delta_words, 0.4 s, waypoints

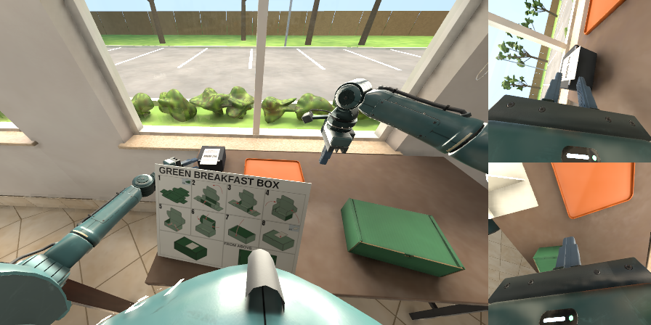R 257 347 398, -1 100 1, 17 0 99, 0. L -213 477 518, 63 21 75, -1 97 -26, 30. Base. Head 5 42. Camera 570, 0 67 74, 100 0 0

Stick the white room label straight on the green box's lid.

R right 0 L right 19 down 14 away 21 tipaway 0 B500500500
